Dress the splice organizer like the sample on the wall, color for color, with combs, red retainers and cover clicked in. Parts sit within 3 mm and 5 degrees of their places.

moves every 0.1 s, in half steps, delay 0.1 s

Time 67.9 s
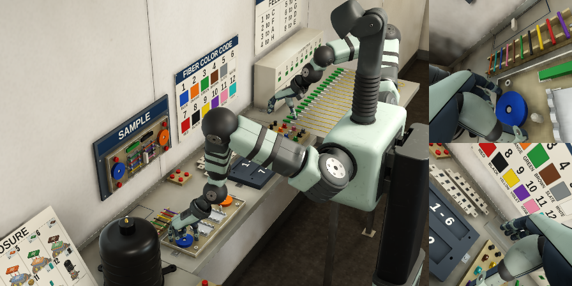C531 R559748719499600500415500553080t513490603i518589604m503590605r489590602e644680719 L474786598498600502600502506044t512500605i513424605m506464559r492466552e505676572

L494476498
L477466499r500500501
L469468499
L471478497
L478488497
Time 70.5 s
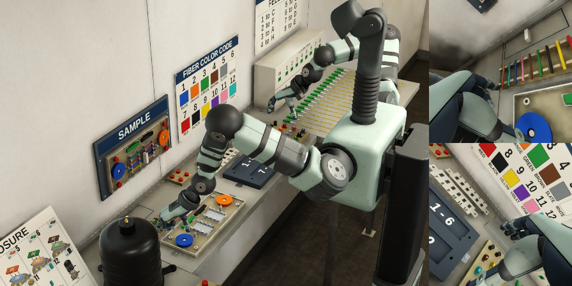C531 R559748719499600500415500553080t513490603i518589604m503590605r489590602e644680719 L466778598499600503600501509049t512502603i512418606m506464562r492466555e507672568

L484502499502484497500t500490489i500508489
L481502500502482497500t501490493i500506488
L481504500502480497500t501489496i500507493
L484504499502480497500t501491498i501509496
L484502499502480497500t501491499i501510499
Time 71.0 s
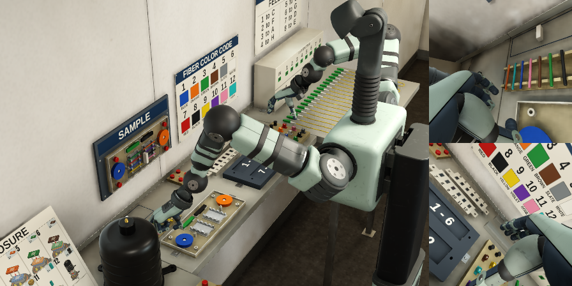C531 R559748719500600500415500553080t513490603i518589604m503590605r489590602e644680719 L461780598501600504597498525025t513485591i513432592m506464562r492466555e506674571

L485502497502480497500t501491500i501511500
L485502497502480497500t501494500i501511500
L485502497502482497500i501511500
L487502498502482497500t501497500i501505500
L487502498502480497500t500495500i500504500
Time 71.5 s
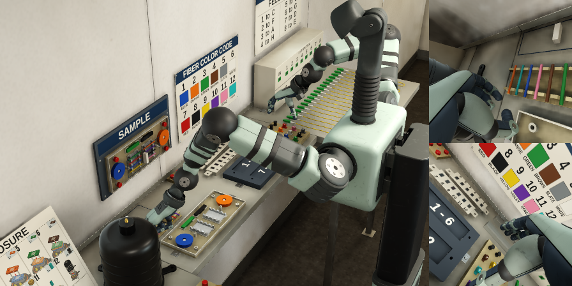C531 R559748719499600500415500553080t513490603i518589604m503590605r489590602e644680719 L456780598504600507590493542007t515476590i515448592m506464562r492466555e505677574

L484502499502480497500t499504500i500502499
L484502499502480497500t500500499i501506498m500500499r500500499
L487502498502480497500t500501500i500501500m499500500r500500501
L487504498502482497500t500497500
L485502497502482497500t500497500r500500501
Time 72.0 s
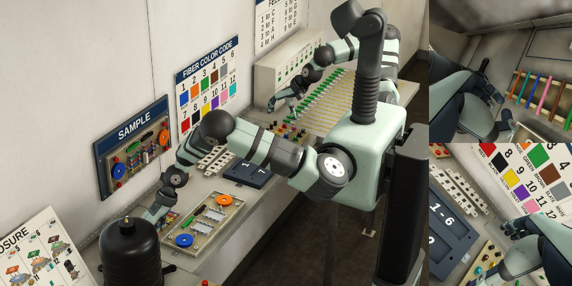C531 R559748719499600500415500553080t513490603i518589604m503590605r489590602e644680719 L452781598506599510581489558004t515474590i515452591m505464562r492467555e503681578

L485502497502480497500t500500499i500501500
L487504498502480497500t501496498i501504498m500500499r500500498
L487504498501480496500t500499500i500499500m500500501r500500499
L485504497502480497500i500501500m500500501
L484506499502482497500t500497499i500503499m500499499r500500499
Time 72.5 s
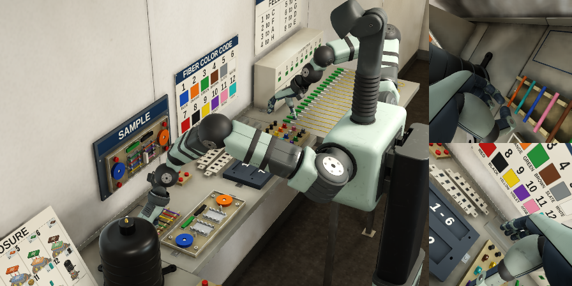C531 R559748719499600500415500553080t513490603i518589604m503590605r489590602e644680719 L448783598508599513568485572000t515471589i516452591m505464562r492466555e502686581

L482506498502482497500t501493497i501507496m500500497r500500498
L484508499502482497500t500499501i500498501m500499500r500500501
L485508497502482497500m500500502
L488510497502486497500m500500502
L495510497501492498500
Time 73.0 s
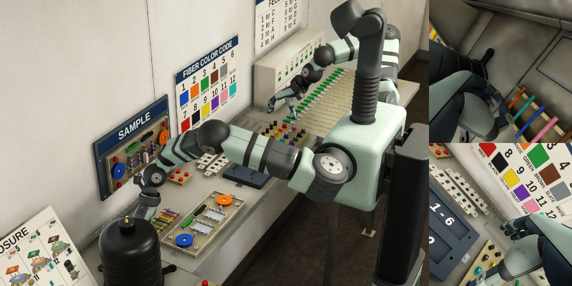C531 R559748719499600500415500553080t513490603i518589604m503590605r489590602e644680719 L443785598509598516554482582000t515469590i516452591m505463562r492467555e501693585

L499510497500496500500
L501506498
hold
hold
hold
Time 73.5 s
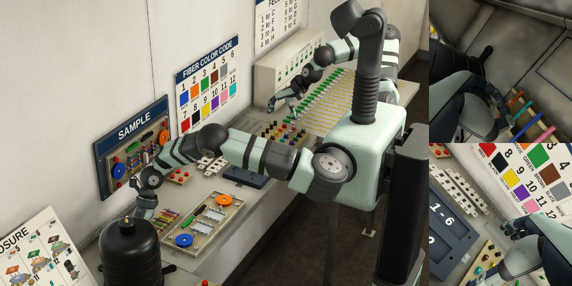C531 R559748719499600500415500553080t513490603i518589604m503590605r489590602e644680719 L443787599509598517552481583000t515470591i516451592m505464562r492466556e501695586

L501506498500498500500
L501512498
L501512498
L502508497
L502506497
L502504497
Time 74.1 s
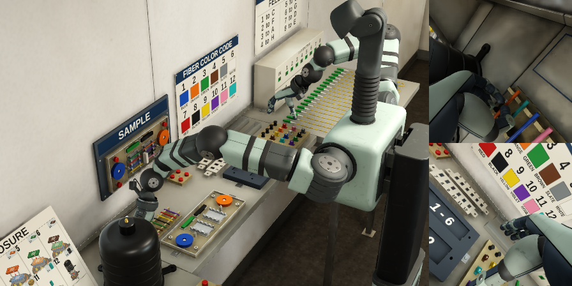C531 R559748719500600500415500553080t513490603i518589604m503590605r489590602e644680719 L443790599509598517551481584000t515470591i516451592m505464562r492466556e500697587

hold
hold
hold
Lt500496500i500504500
Lt500494500i500505500
hold
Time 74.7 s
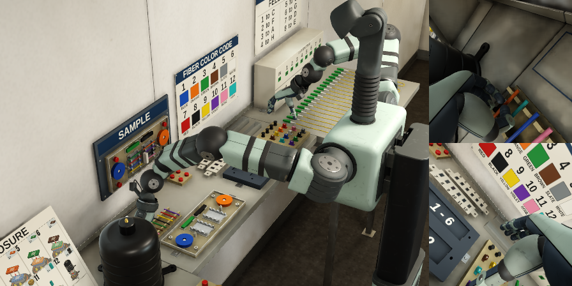C531 R559748719499600500415500553080t513490603i518589604m503590605r489590602e644680719 L443790598509598517551481584000t515468591i516453592m505464562r492466556e500698587

Lt500500499
L502498497t500499498i500503498r500500499
L501496498t500497497i501504497m500500498r500500497
L506486502500504500500m500500497
L514472507502512501500t501496498i501504498
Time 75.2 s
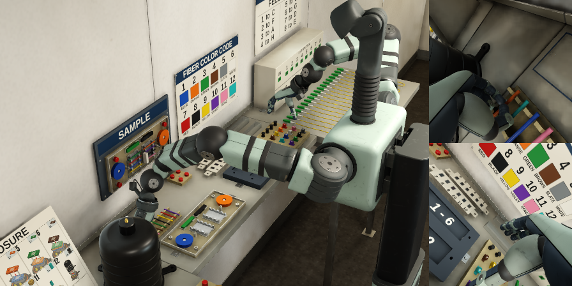C531 R559748719500600500415500553080t513490603i518589604m503590605r489590602e644680719 L443789599509598516552481583000t515467590i516455591m505464560r492466553e501696587

L534468518501528506500m500500497r500500498
L561474535503548509500m500500497r500500498
L577484546505562511500r500500498
L579492547507566512500e510458473
L573498546506568513500m500500498r500499498e509472479
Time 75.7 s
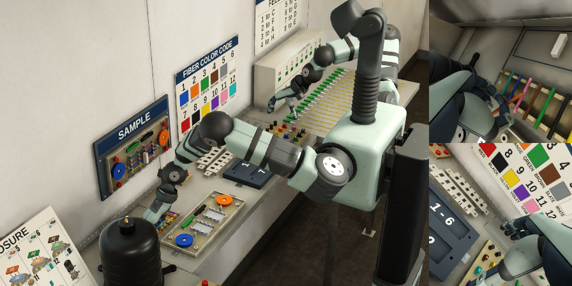C531 R560748719499600500415500553080t513490603i518589604m503590605r489590602e644680719 L458783609508598516585485551000t515467590i516455592m505464557r492466551e504681579

L566500541504568512500
L566500541505568511500
L567500540505566511500m500499499r500499499
L569500541504566512500
L572500543506568513500
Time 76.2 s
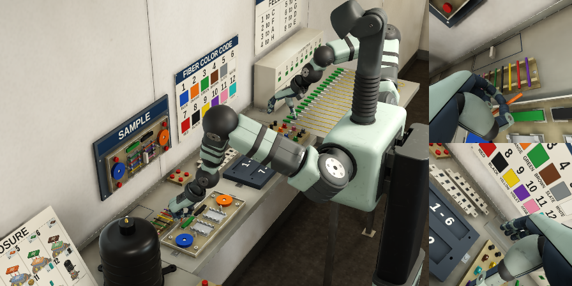C531 R559748719500600500415500553080t513490603i518589604m503590605r489590602e644680719 L476783621506599515599496490000t515467590i516455592m505463554r492465549e506676576

L569500544505562511500
L564500540504552508500
L553504533503540507500
L537508520502524504500
L521508509502512501500
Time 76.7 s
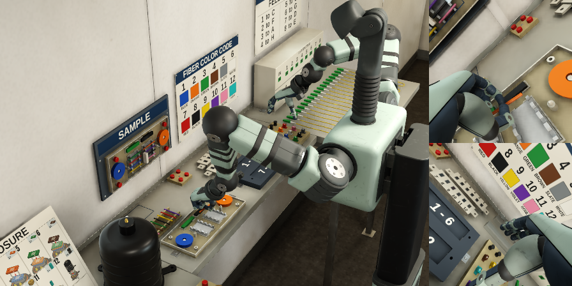C531 R559748719499600500415500553080t513490603i518589604m503590605r489590602e644680719 L492784631504599515586504450000t515467590i516455592m505463554r492465549e505677576

L508506503
L501504498
hold
hold
hold
L501500498511498495500
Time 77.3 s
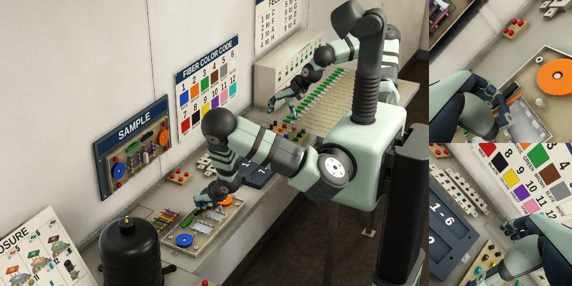C531 R559748719500600500415500553080t513490603i518589604m503590605r489590602e644680719 L492785631504599516585504448000t515467590i516455592m505463554r492465549e504678576

L502502497518498491500
L502506494513498492500
L501510496505500496500
L501510498
L502508501
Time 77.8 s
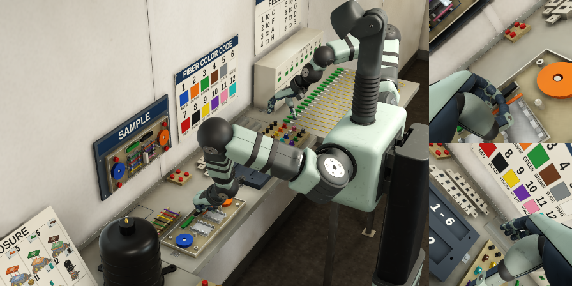C531 R559748719499600500415500553080t513490603i518589604m503590605r489590602e644680719 L492787631509597524586504449000t515467590i516455592m505463554r492465549e502683570

L503506499
L501506498
hold
hold
hold
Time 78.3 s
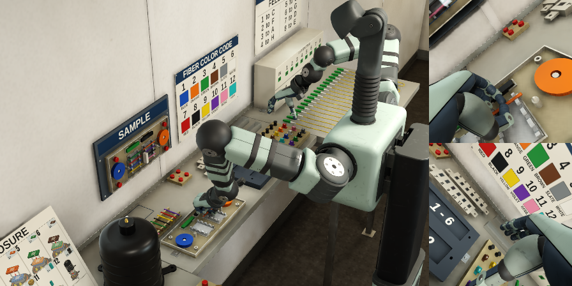C531 R559748719500600500415500553080t513490603i518589604m503590605r489590602e644680719 L493789631509597524586504449000t515467590i516455592m505463554r492465549e501684570

hold
Lt500498499i500502499
Lt501500500i500501500
Lt500501500i500499500
Lt500501500
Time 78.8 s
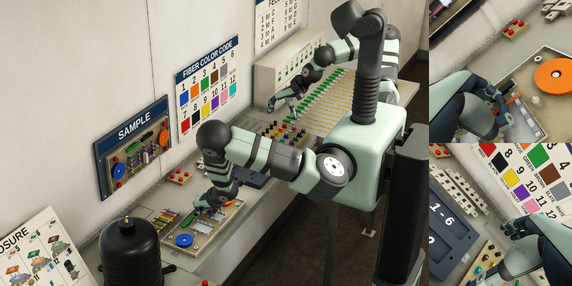C531 R559748719499600500415500553080t513490603i518589604m503590605r489590602e644680719 L493789631509597524586504449000t515468590i516455592m505463554r492465549e501684570

Lt500502500i500498500
Lt500502500i500497500m500500503r500501502
Li499497500m500500505r500501504
Lm500501506r500501505
L501492498r500501504
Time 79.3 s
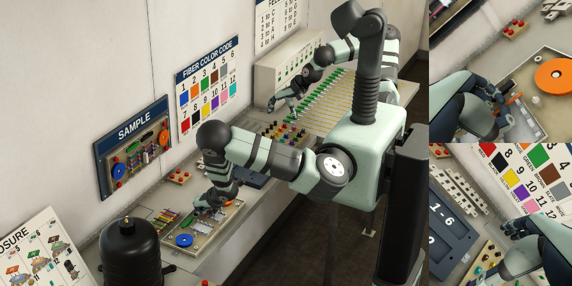C531 R559748719499600500415500553080t513490603i518589604m503590605r489590602e644680719 L492789631509597524586505449000t515470590i516451592m505463558r492466551e501684570

L501478498500502500500m500501503r500500503
L491474499501514503500t499500500m500500502
L474480500498534506500
L461486501499552509500m500499501r500500501
L455490503498566511500
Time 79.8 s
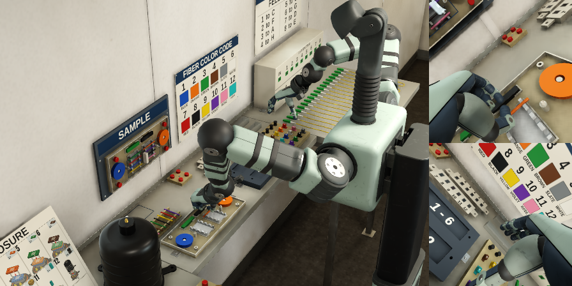C531 R560748719499600500415500553080t513490603i518589604m503590605r489590602e644680719 L489784632510597521576506435000t514470590i515451592m505464562r492466555e502681564

L455496503497572512500
L457498503498572513500
L460498502498572513500
L462498503497574512500
L462500503497574512500
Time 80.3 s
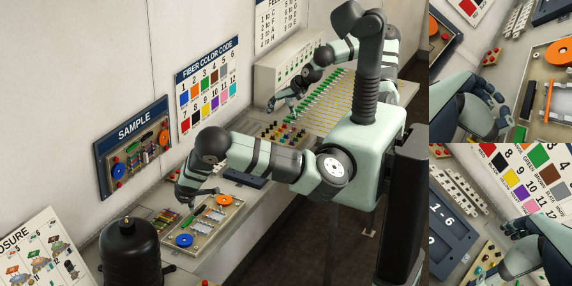C531 R559748719500600500415500553080t513490603i518589604m503590605r489590602e644680719 L476783633509599512518510402000t514470590i515451592m505463562r492466556e500686566

L460502502497572512500
L460504502497568512500
L463504502498558511500
L470508502499544509500
L481512500498528506500
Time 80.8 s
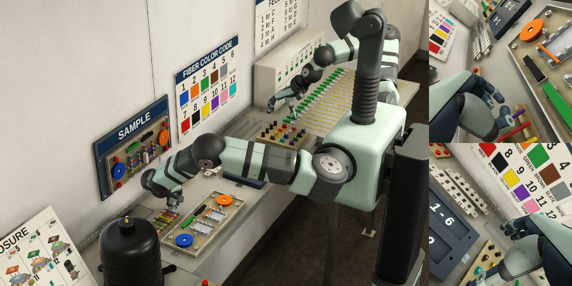C531 R559748719500600500415500553080t513490603i518589604m503590605r489590602e644680719 L465785634503600504457505410000t514470590i515451592m505463562r492466556e497700576

L491510499499516502500
L497506498
L501504498
hold
hold
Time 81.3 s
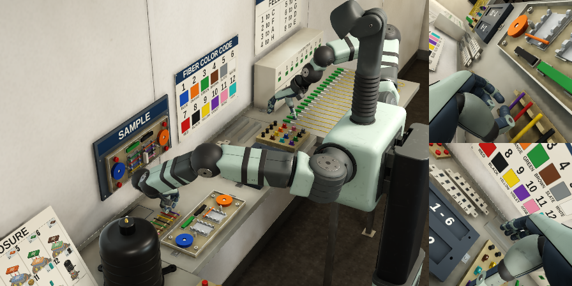C531 R559748719499600500415500553080t513490603i518589604m503590605r489590602e644680719 L463787634502600504448504415000t514470590i515451592m505463562r492466556e497705578

hold
L502504497
L502510497
L502512497
L501510498
L501506498
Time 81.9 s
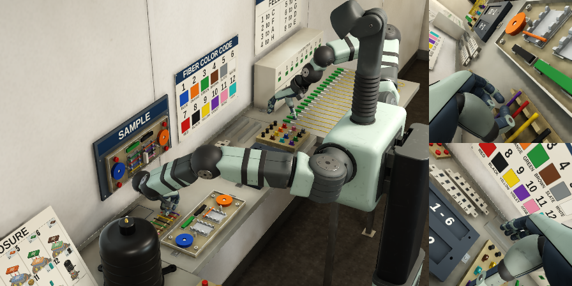C531 R559748719499600500415500553080t513490603i518589604m503590605r489590602e644680719 L463789634502600503448504414000t514470590i515451592m505463562r492466556e497707578

hold
L502504497t500501501
hold
hold
Lt500502501
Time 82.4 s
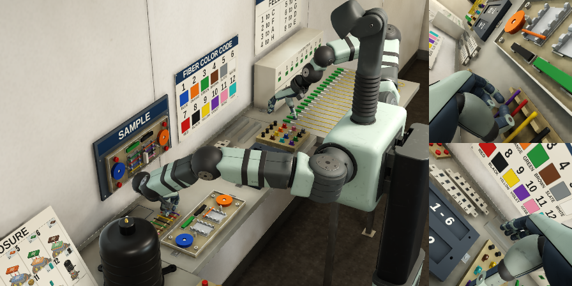C531 R559748719499600500415500553080t513490603i518589604m503590605r489590602e644680719 L463790634501600504448504414000t514469590i515451592m505463562r492466556e497707578

Lt501502501
Lt500498501i500504500
Lt500496501i501505500
Li501505500
Lt500501500i500501499
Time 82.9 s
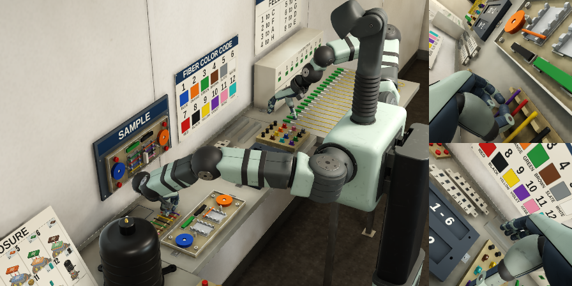C531 R559748719499600500415500553080t513490603i518589604m503590605r489590602e644680719 L463790634501600503448504414000t514467590i516454592m505463562r492466556e497707578

L504502498t500499498i500503497m500500499r500500499
L504498498500500500500t501498498m500500497r500500497
L507488497500496500500t501497498i501504498
L509474497502486501500m500500497
L521468494502470501500t501496498m500500497r500500498
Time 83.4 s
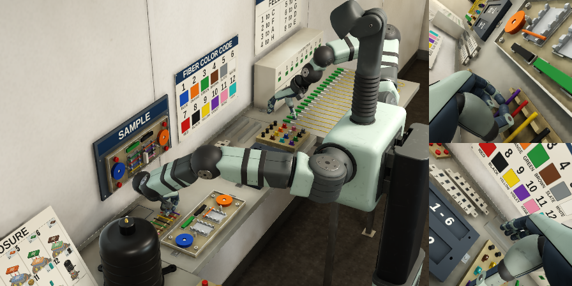C531 R559748719500600500415500553080t513490603i518589604m503590605r489590602e644680719 L463788634501600503451504413000t514468590i516455591m505463560r492466553e497702577

L539476492500450500500r500500498e513418470
L550484490500438500500m500500497r500500498
L550490490500434500500
L547494490500432500500m500500498r500500498
L546498492500430500500
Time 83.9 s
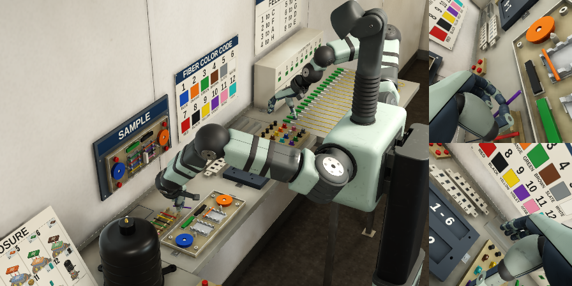C531 R560748719499600500415500553080t513490603i518589604m503590605r489590602e644680719 L474784632499600504500504400000t514468590i516455591m505463556r492466551e502683569

L545498494500430500500
L543498493500432500500
L545500494500432500500i500503499m500499499r500499499
L548500493500430500500e516480549
L546500492500434500500
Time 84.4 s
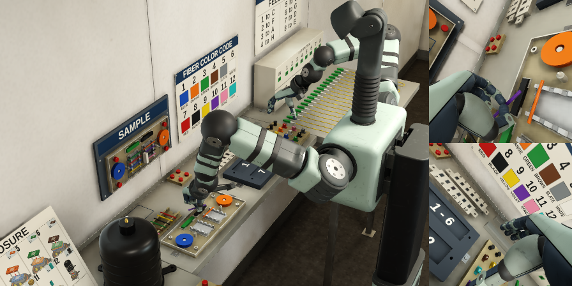C531 R559748719500600500415500553080t513490603i518589604m503590605r489590602e644680719 L486784630498600504561504421000t514468590i516455592m505463554r492465549e506675574

L543500493500444500500
L536502493499456502500
L525504495499470502500
L515506496502482501500
L506506494
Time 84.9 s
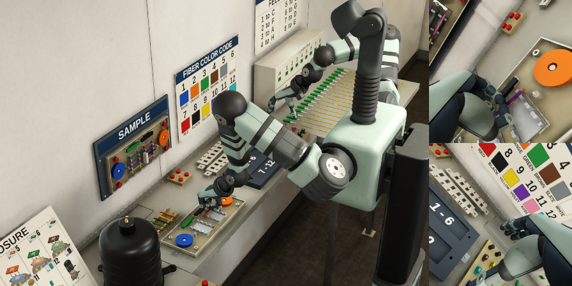C531 R560748719499600500415500553080t513490603i518589604m503590605r489590602e644680719 L495784630496600503587505451000t514468590i516455592m505462554r492465548e512674592

hold
L501502496
L501500498
hold
hold
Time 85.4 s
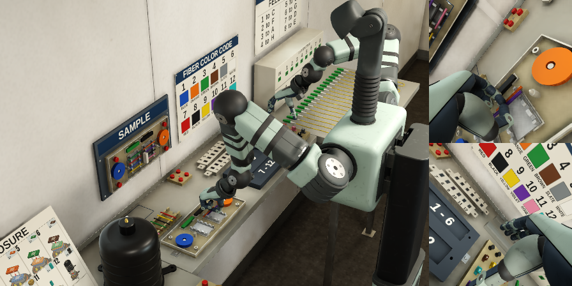C531 R559748719500600500415500553080t513490603i518589604m503590605r489590602e644680719 L496785629496600503588505453000t514468590i516455592m505462554r492465548e512674592

L501504498
L501510498500498500500
L501512498
L501510498
L502508497
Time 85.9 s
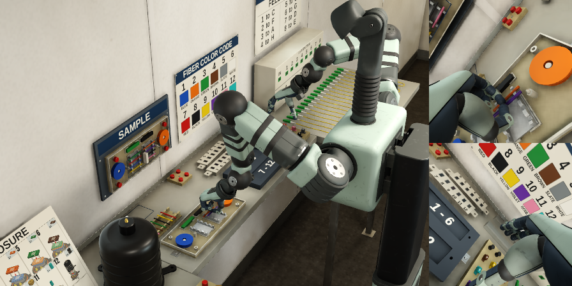C531 R559748719499600500415500553080t513490603i518589604m503590605r489590602e644680719 L496787630496600503588505454000t514468590i516455592m505462554r492465548e512676594

L502504497
hold
hold
Lt500498499i500502499
Lt500499500i500501500
Lt500501500i500499500
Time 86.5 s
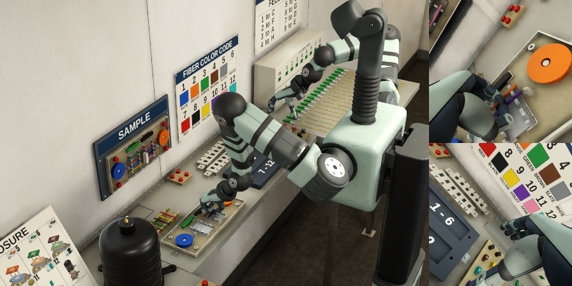C531 R559748719499600500415500553080t513490603i518589604m503590605r489590602e644680719 L496788629496600503588505454000t514468590i516455592m505462554r492465548e512677594

hold
Lt500502500i500498500
Lt500502500i499497500m500500502r500501503
Lm500501505r500501505
Lm500501506
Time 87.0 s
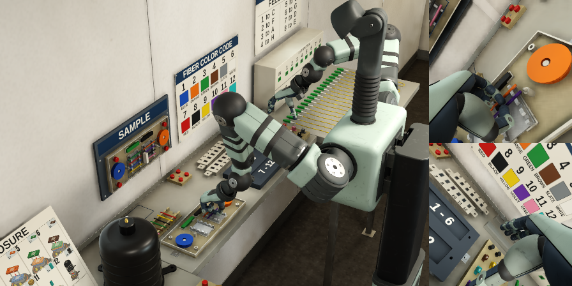C531 R559748719499600500415500553080t513490603i518589604m503590605r489590602e644680719 L496788629496600503588505454000t514470590i515452592m505462555r492466550e512677594

L499492497m500501504r500500504
L498480496500502500500m500500502
L484476495500516500500m500500502r500500502
L465482491501536498500
L447490486501552498500m500500502
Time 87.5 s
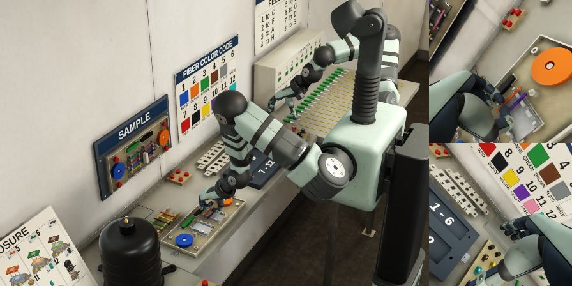C531 R560748719499600500415500553080t513490603i518589604m503590605r489590602e644680719 L494784629496600503584505446000t514470590i515451592m505464560r492466555e509674584

L438494485500566500500e472512400
L439494486502574501500
L444496490502576501500
L446498491500576500500
L446498491499578502500
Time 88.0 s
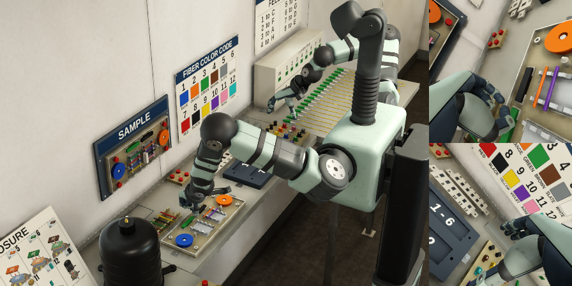C531 R559748719499600500415500553080t513490603i518589604m503590605r489590602e644680719 L477783626498600504537504407000t514470590i515451592m505464562r492466555e503679565

L447500489500578500500
L444502490500578500500
L443504489500572500500
L447504489500562500500
L458506491500548500500
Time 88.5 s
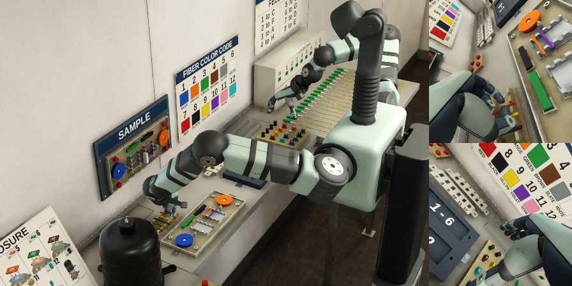C531 R559748719500600500415500553080t513490603i518589604m503590605r489590602e644680719 L462784623500600504468504405000t514470590i515451592m505464562r492466555e497697570

L471510493500532500500
L484512495500518500500
L495508497
L501504498
hold
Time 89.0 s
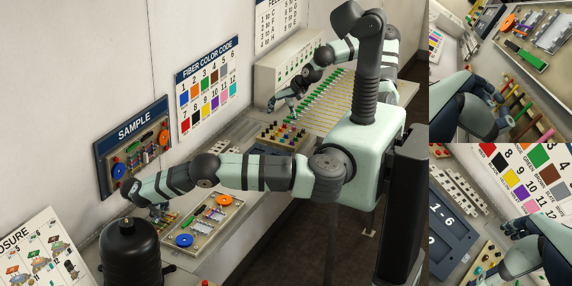C531 R559748719499600500415500553080t513490603i518589604m503590605r489590602e644680719 L456787622501600503448504415000t514470590i515451592m505464562r492466555e496709572

hold
hold
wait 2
L504496498
hold
L504498498
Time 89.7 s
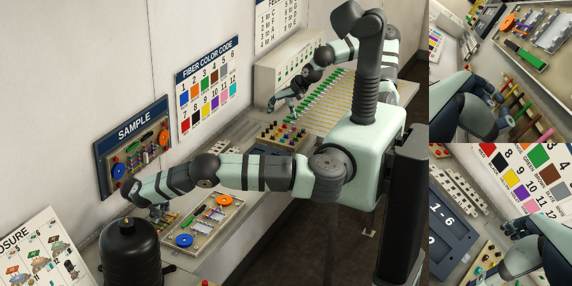C531 R559748719500600500415500553080t513490603i518589604m503590605r489590602e644680719 L456787622501600503448504415000t514470590i515451592m505464562r492466555e496709572

hold
hold
L503504499
L501510498
L501512498
L504510498
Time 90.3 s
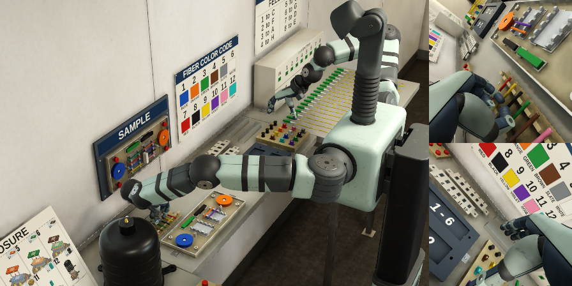C531 R559748719500600500415500553080t513490603i518589604m503590605r489590602e644680719 L456789622501600503448503414000t514470590i515451592m505464562r492466555e496711572

L504506498
L504504498
Lt500500501
hold
Li500499500
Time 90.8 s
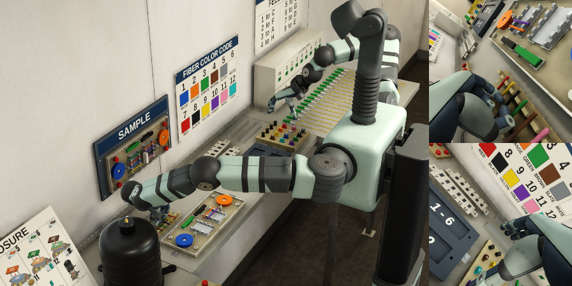C531 R559748719499600500415500553080t513490603i518589604m503590605r489590602e644680719 L456790622501600504448504414000t514470590i515451592m505464562r492466555e496711572

hold
Lt500501501
Lt500500501i500501500
Lt500496500i500504500
hold
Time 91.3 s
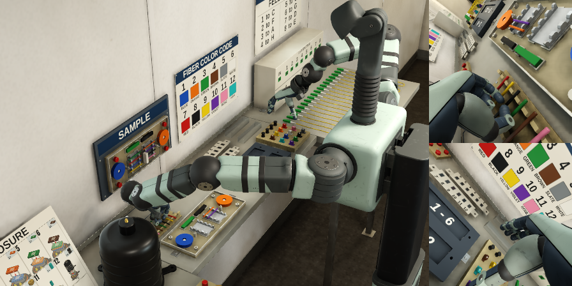C531 R559748719499600500415500553080t513490603i518589604m503590605r489590602e644680719 L456790622501600503448503414000t514468590i515452591m505464562r492466555e496711572

Lt500496500i500504500
Lt500501500
L503500499t501499499i501502498
L504494501t501497498i501504497m500500497r500500497
L512480501500492500500
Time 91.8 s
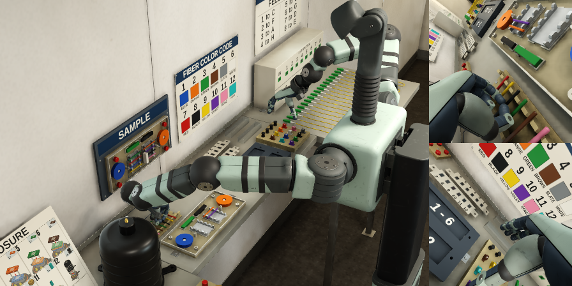C531 R559748719500600500415500553080t513490603i518589604m503590605r489590602e644680719 L456789622501600503448503414000t515468590i516454591m506464561r492466555e496711572

L521468502500480500500t500496498
L539470502500462500500i500503499m500500497r500500498
L557480504500448500500r500500498e521400502
L563488503500438500500m500500497r500500498e525408502
L560494504500432500500e527424496
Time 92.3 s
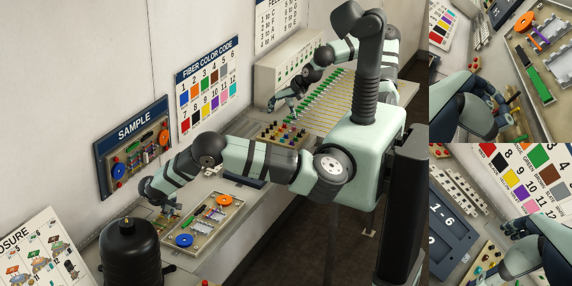C531 R559748719499600500415500553080t513490603i518589604m503590605r489590602e644680719 L466784624500600504484504401000t514467590i516454592m506463557r492466551e500687571

L560498504500430500500i501504498m500500498r500499498e525440495
L560498504500432500500e524450511
L557498504502432501500e523458523
L557500504502432501500
L559500505500432500500
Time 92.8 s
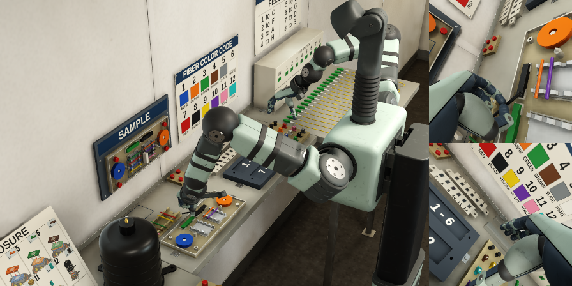C531 R559748719500600500415500553080t513490603i518589604m503590605r489590602e644680719 L482783625498600504547505412000t514467590i516454592m506463555r492465549e507674574

L560500506498432499500
L558500507500438500500
L556500506502446501500
L545502504500460500500
L531504501500474500500
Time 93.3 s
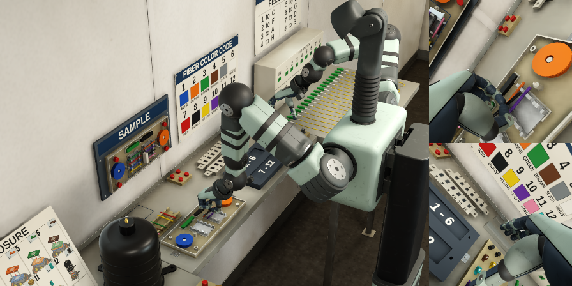C531 R560748719499600500415500553080t513490603i518589604m503590605r489590602e644680719 L497784627496600503584505447000t514467590i516454592m506463555r492465549e518669596

L516506498500484500500
L505506496
hold
L499502497
hold
